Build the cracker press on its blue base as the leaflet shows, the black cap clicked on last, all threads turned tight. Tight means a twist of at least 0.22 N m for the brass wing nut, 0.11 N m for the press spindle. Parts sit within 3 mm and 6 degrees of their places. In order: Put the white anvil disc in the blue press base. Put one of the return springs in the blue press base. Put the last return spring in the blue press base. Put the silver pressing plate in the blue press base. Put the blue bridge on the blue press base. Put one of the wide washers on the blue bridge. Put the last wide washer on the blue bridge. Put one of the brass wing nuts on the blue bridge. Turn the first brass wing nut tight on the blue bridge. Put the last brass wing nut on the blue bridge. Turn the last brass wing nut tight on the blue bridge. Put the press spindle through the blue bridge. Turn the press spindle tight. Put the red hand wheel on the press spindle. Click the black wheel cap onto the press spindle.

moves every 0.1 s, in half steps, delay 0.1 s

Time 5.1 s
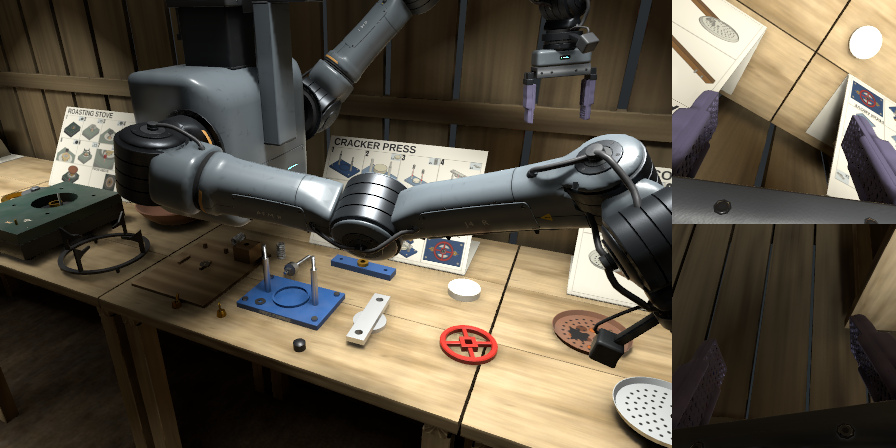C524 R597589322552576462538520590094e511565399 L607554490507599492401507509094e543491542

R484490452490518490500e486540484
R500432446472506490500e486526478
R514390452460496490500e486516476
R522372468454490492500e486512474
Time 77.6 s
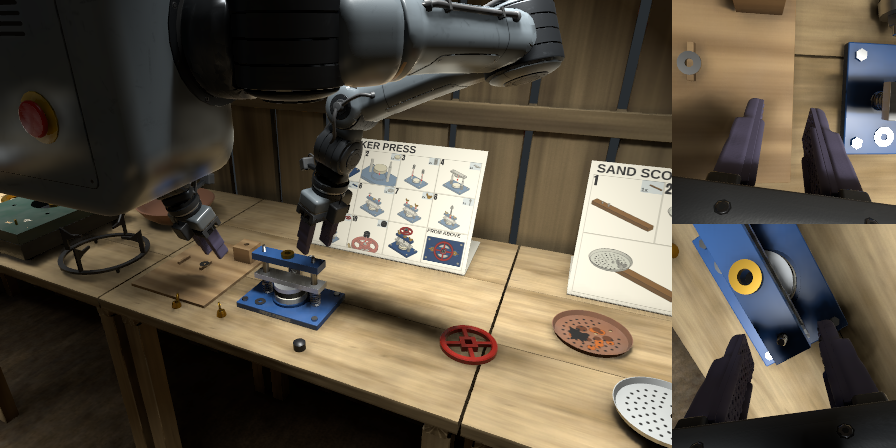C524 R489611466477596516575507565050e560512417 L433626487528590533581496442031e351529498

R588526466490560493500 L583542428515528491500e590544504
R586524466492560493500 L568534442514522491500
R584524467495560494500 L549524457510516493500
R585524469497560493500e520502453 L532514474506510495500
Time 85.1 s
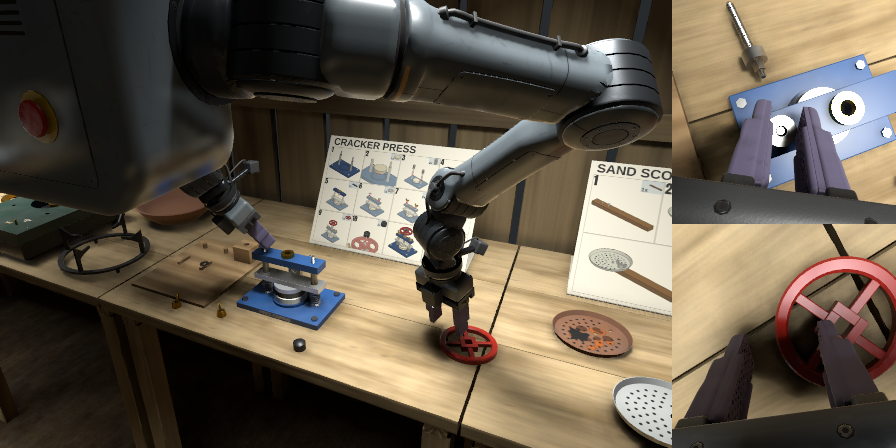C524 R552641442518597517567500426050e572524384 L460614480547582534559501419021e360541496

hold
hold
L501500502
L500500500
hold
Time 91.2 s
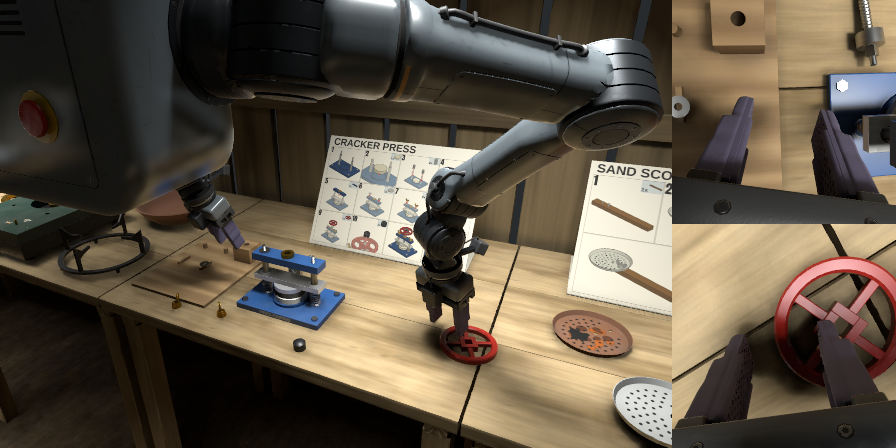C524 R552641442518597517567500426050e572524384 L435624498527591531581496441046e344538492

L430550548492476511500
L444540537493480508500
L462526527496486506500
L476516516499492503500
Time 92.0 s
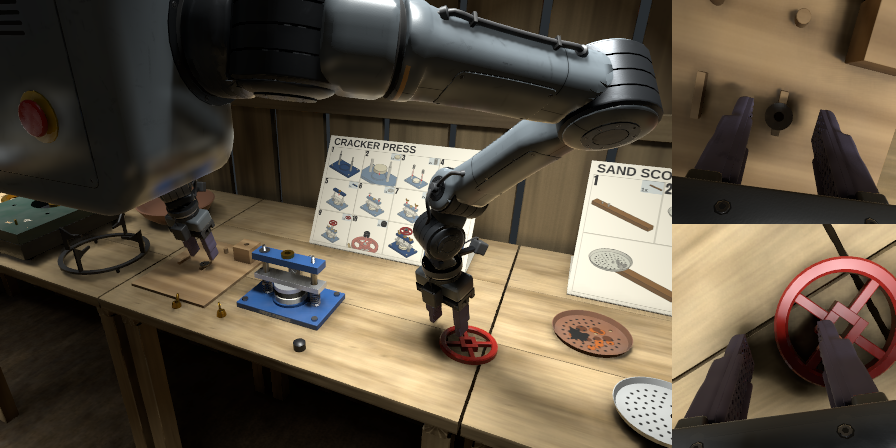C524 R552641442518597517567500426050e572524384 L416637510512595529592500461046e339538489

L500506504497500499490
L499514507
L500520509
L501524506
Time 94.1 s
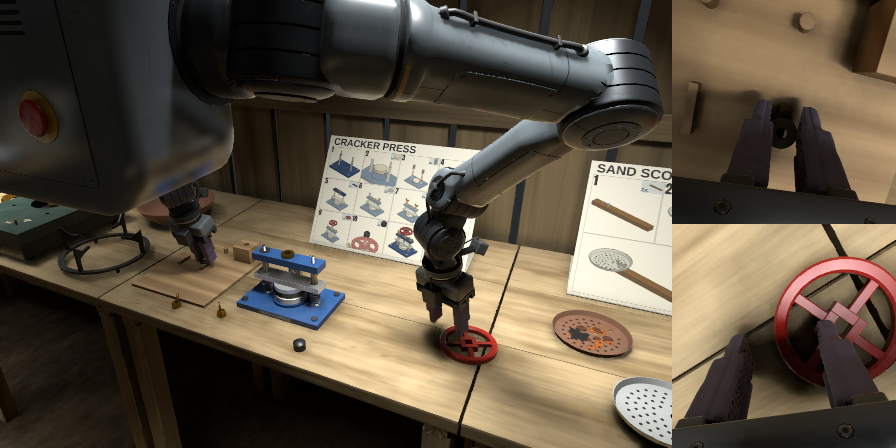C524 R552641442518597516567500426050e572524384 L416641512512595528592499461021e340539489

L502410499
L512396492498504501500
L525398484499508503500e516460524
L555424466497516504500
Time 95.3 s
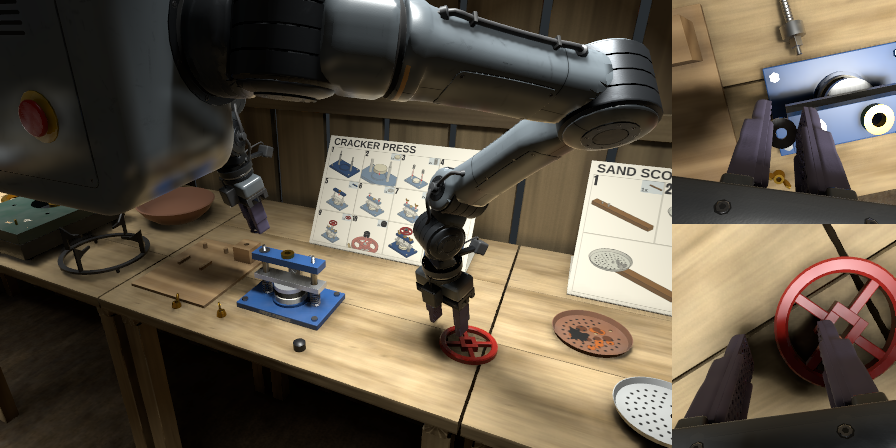C524 R552641442519597517567500426050e572524384 L459609486521596519565500424021e377524504

L598492436499532498500
L596494437501530497500
L592496442501528497500
L566510458501522497500
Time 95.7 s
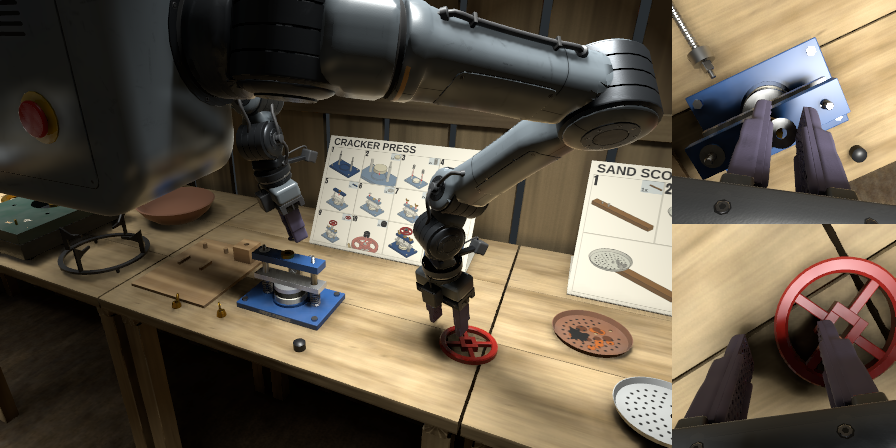C524 R552641442519597516567500426050e572524384 L481608472526596513546500411021e400524501

L539524475501512497500
L516526488
L504518498
L498508501
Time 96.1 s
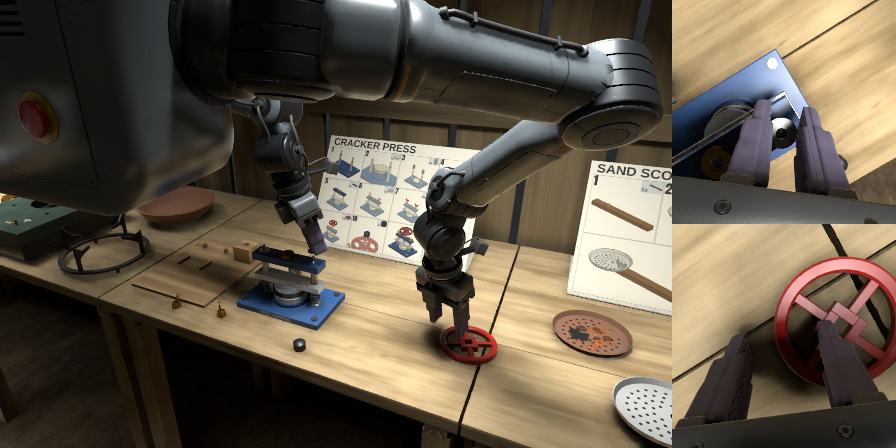C524 R552641442519597516567500426050e572524384 L489612467528595511539500408021e409527497

hold
hold
hold
L501502502500502500500
L501506502
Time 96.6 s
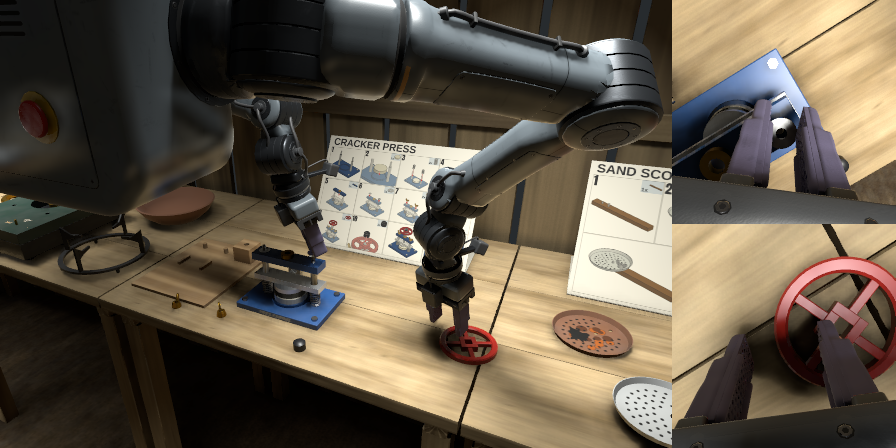C524 R552641442518597517567500426050e572524384 L488613467528595512539500408021e409528497

L498510501
L498510501
L500510500
L502510499
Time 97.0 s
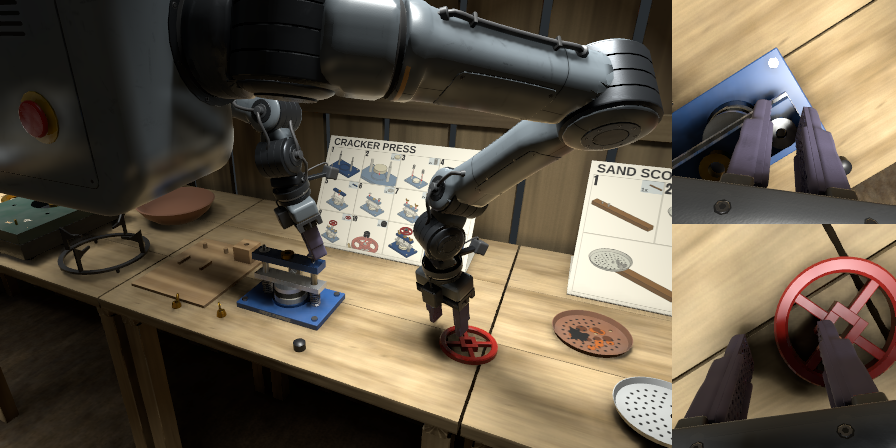C524 R552641442518597517567500426050e572524384 L488615467528595511538500407021e408529497

L500510500
L500510500
L500510500
L500508500
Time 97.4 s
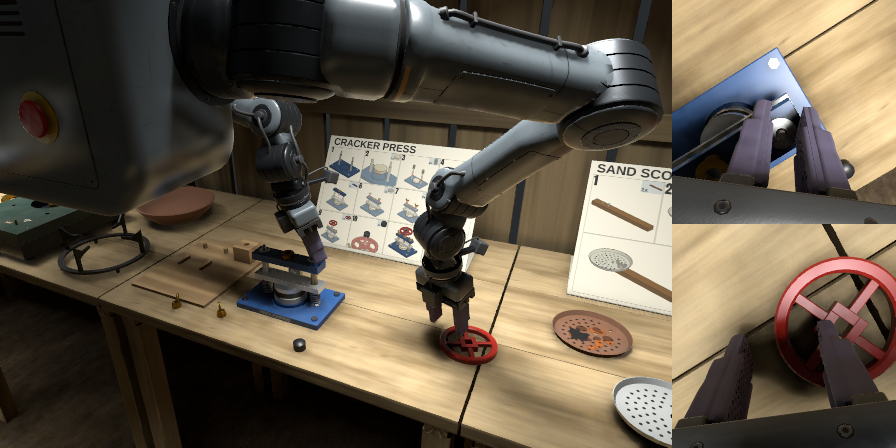C524 R552641442518597517567500426050e572524384 L488617467528595511538500408021e408530497

L500506500
hold
L500500500
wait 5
L500500500500500500513
hold
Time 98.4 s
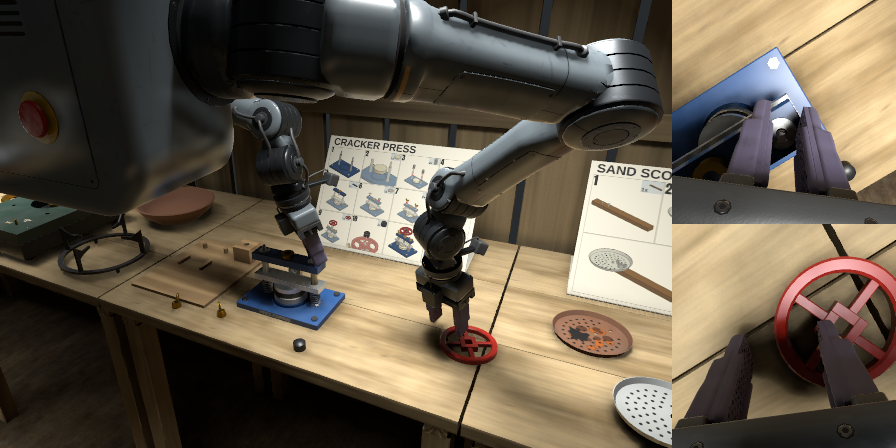C524 R552641442518597517567500426050e572524384 L488618467528595511538500408021e408531497

hold
hold
hold
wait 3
L500484500500500500532
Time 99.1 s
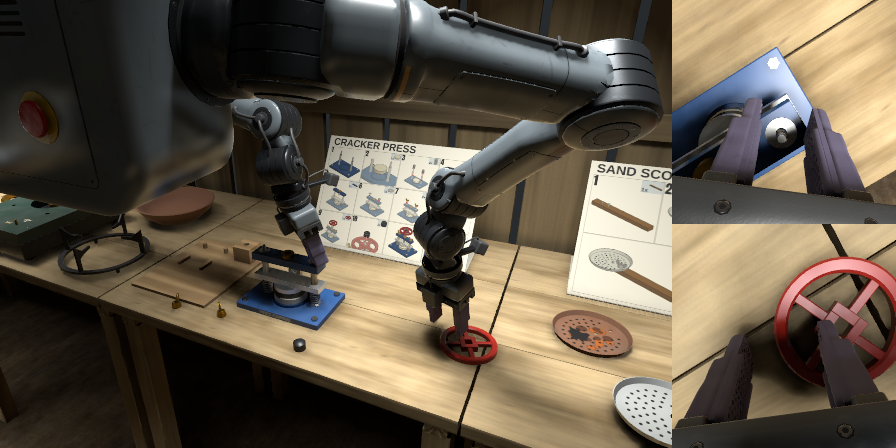C524 R552641442518597517567500426050e572524384 L488618467528595511538500407034e408531497

L497466499500496500500
L488456499494482501500
L479454499488464499500e493472510
L471472498484450499500e490470511
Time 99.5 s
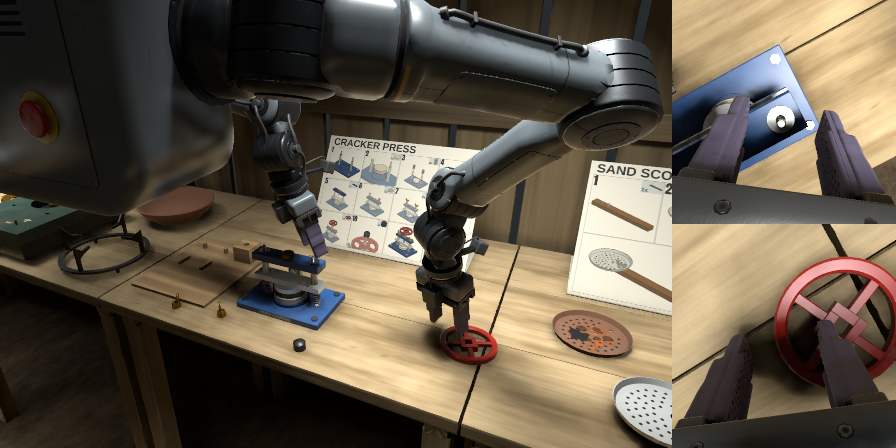C524 R552641442518597517567500426050e572524384 L486610467527596511547497412058e408528498

L465492496482442500500e489476510
L463502495480438500500e488482508
L463506497480436500500e486482509
L463510495483436501500e489492505
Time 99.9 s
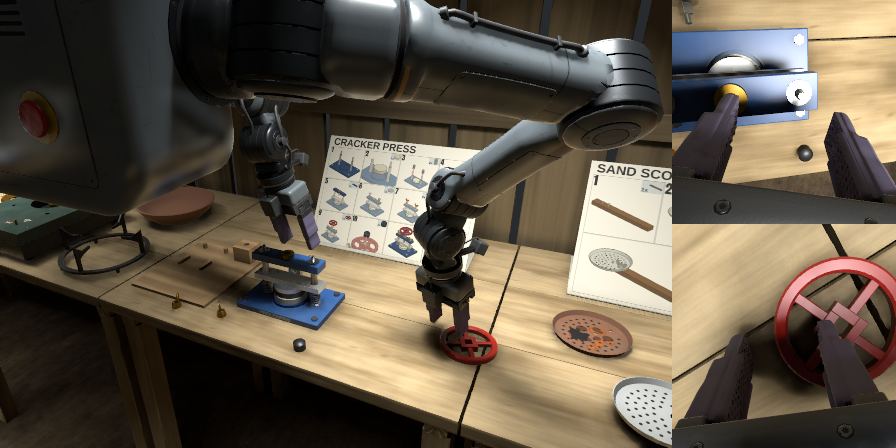C524 R552641442518597517567500426050e572524384 L479608466523597509581486443066e405522500

L463510495485436501500e484506503
L463510495485436501500e483498506
L463510497485438501500e486492504
L463512497486436502500e483500506
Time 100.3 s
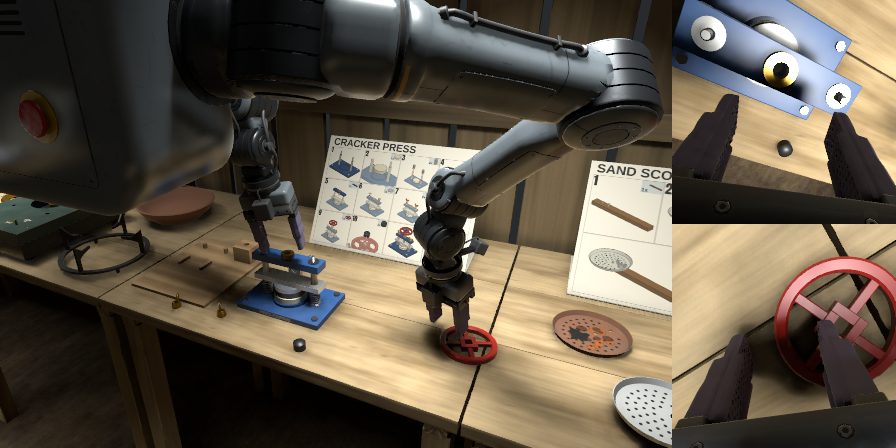C524 R552641442518597517567500426050e572524384 L470610465519598508598482490066e401522501

L463512495486436502500e483498506
L463510495486436502500e486492504
L463510497488436503500e482504504
L465512496488436503500e481510502
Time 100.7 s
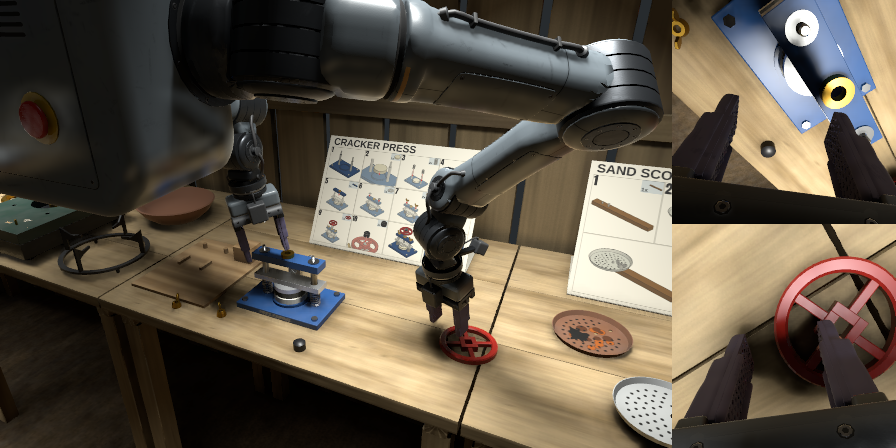C524 R552641442518597517567500426050e572524384 L462613464514599506590485540066e398520503

L463512495490436502500e486492504
L461510496491436504500e486494504
L463510497491434504500e479508503
L463512495491434504500e477512502
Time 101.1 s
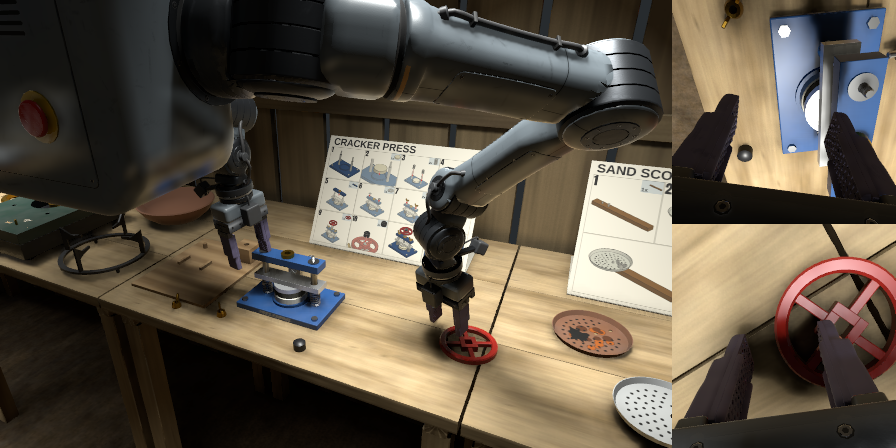C524 R552641442518597517567500426050e572524384 L454615463510599504560491580066e394521503

L463510495493436503500e486492504
L463512497494436505500e486494504
L463514497494434505500e478510501
L463520495495434504500e477522498
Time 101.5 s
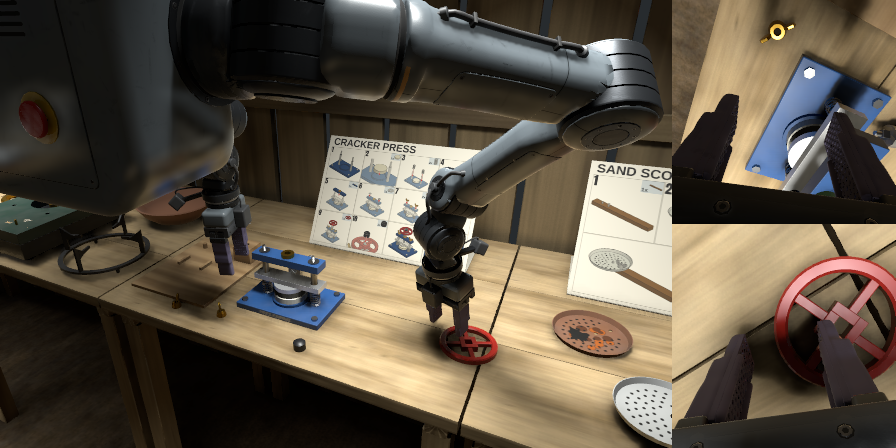C524 R552641442518597517567500426050e572524384 L445618463505600502514497599066e390521504

L465528496495436504500e474526497
L468548497495442504500e475536494
L471566498498450505500
L483568497499470503500
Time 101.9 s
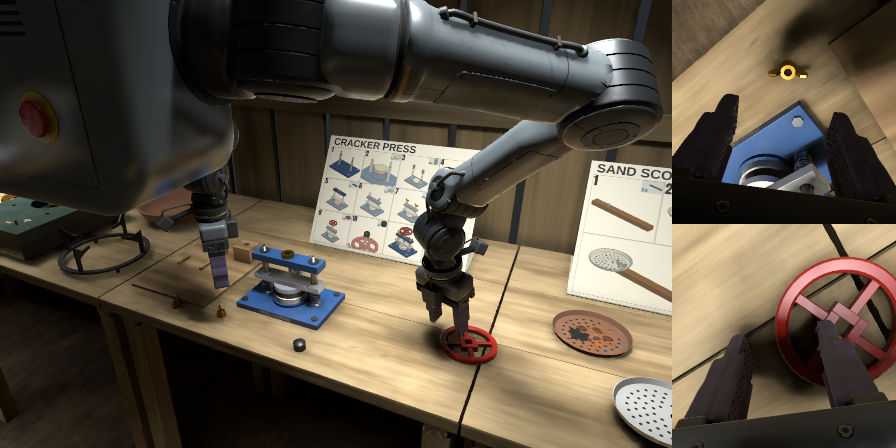C524 R552642442518597517567500426050e572524384 L438627462501600500467500594066e384527503

L495560498
L500542500e492532488
L500524500e494520492
L500510500e496508497
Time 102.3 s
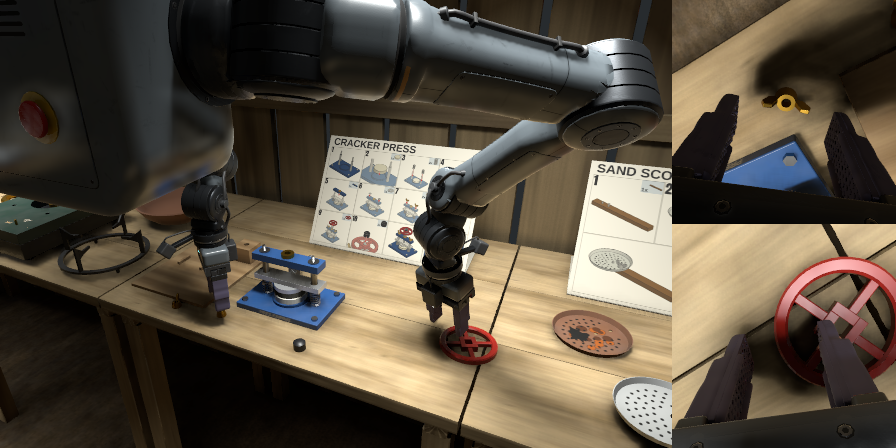C524 R552641442518597517567500426050e572524384 L436638461500600500459500591066e382537500

hold
hold
hold
L499508503500498500490
L500516504
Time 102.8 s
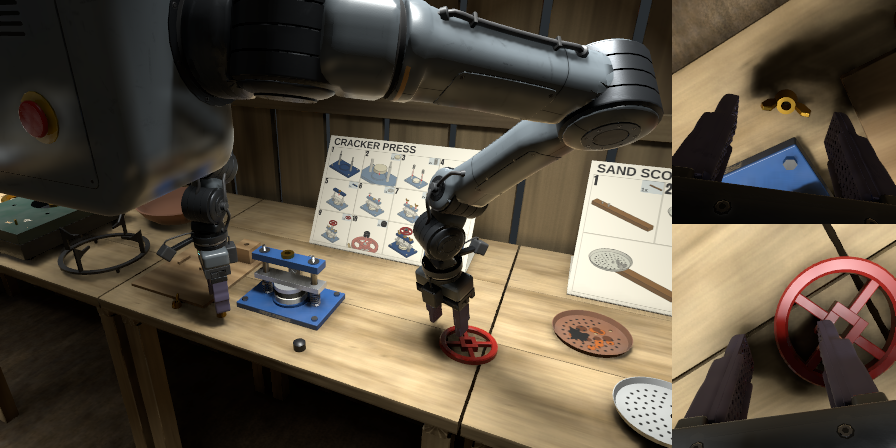C524 R552641442518597517567500426050e572524384 L436639461500600500459500591066e382538500

L499522503
L500524500
L500518500
L500510500
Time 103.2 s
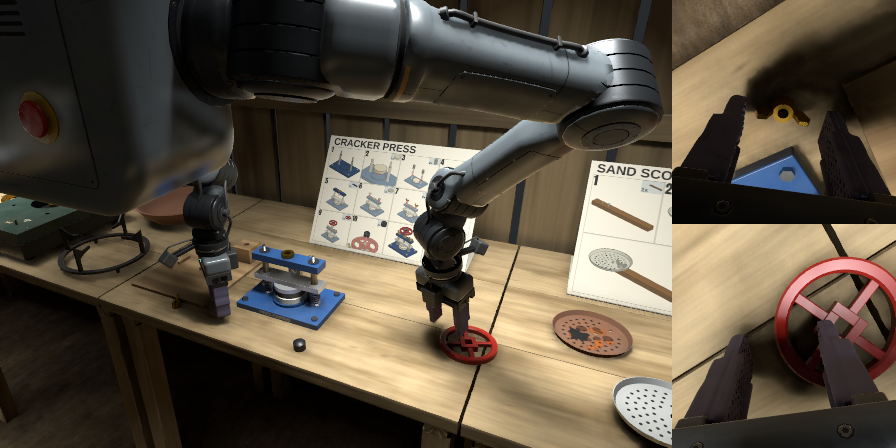C524 R552641442518597517567500426050e572524384 L436644462500600500458500591056e381540499

L500506500
hold
hold
hold
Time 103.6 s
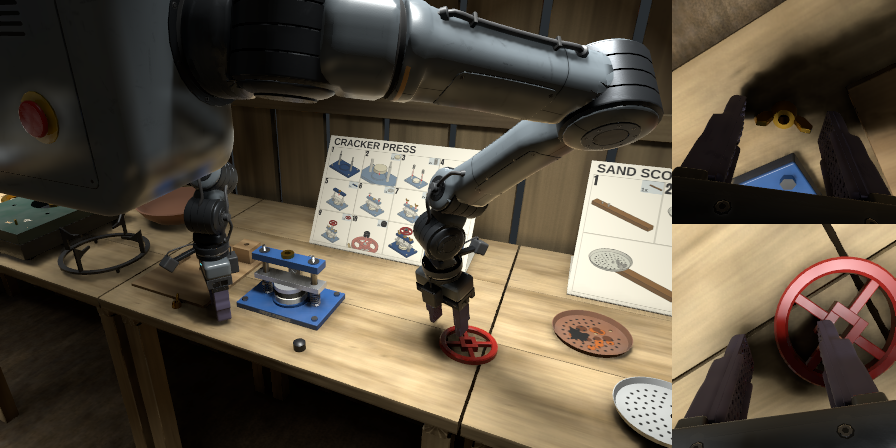C524 R552641442518597517567500426050e572524384 L436645462500600500458500591056e381541498

L500500500500500500460
L500500500500500500460
L500500500500500500460
hold
L500500500500500500460
hold
